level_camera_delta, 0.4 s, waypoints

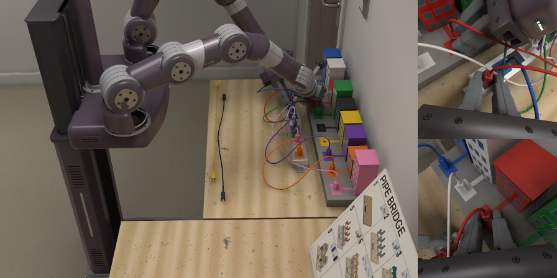R 310 998 1504, 33 76 56, 85 1 -52, 21. L 224 998 1519, 45 76 -47, -72 -1 -70, 20. Base. Camera 1049, -3 61 79, 100 5 0

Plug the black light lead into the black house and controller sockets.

R499498499500500500505 L499498501500500501506 B500500500
